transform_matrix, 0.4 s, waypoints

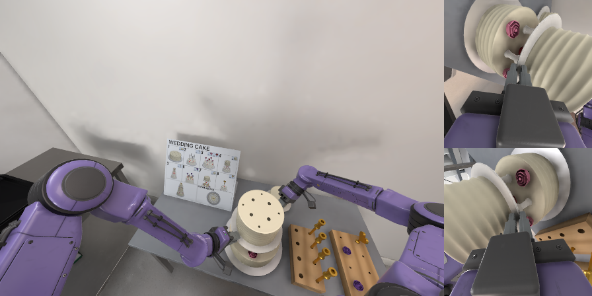R 416 -326 185, -22 67 -71, 21 -68 -70, 10. L 349 -119 184, 23 -72 -66, 20 -63 75, 9. Base. Camera 136 -21 830, 76 -16 -63, -21 -98 0
right matrix: 0.953 0.212 -0.217 0.416 0.303 -0.681 0.666 -0.326 -0.006 -0.701 -0.713 0.185; gripper: 0.010
left matrix: 0.954 0.198 0.226 0.349 0.301 -0.629 -0.717 -0.119 0.000 0.752 -0.659 0.184; gripper: 0.009
base: 0.000 0.000 0.000

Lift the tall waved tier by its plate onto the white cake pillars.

right matrix: 0.950 0.221 -0.223 0.413 0.313 -0.672 0.671 -0.324 -0.002 -0.707 -0.707 0.189; gripper: 0.009
left matrix: 0.951 0.201 0.236 0.348 0.310 -0.611 -0.729 -0.124 -0.002 0.766 -0.643 0.187; gripper: 0.008
base: 0.000 0.000 -0.001
